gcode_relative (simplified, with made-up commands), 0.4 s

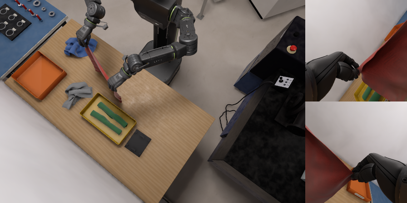R 574 -144 1157, 30 -5 -95, 94 -16 30, 0, tips 12 36 105, 18 41 105, 4 42 106, -10 38 102, -23 40 91. L 683 121 1130, 28 -13 -95, -86 40 -31, 0, tips 13 -45 100, 19 -51 107, 4 -34 100, -11 -39 102, -23 -40 92. Base. Camera 877 506 2095, -24 -16 -96, -55 84 0

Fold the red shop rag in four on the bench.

T1 G91 G1 X-31.0 Y12.1 Z-16.7 A0.7 B3.1 C0.1 S0.0
T2 G91 G1 X-30.1 Y12.0 Z-16.6 A1.6 B2.6 C0.2 S0.0
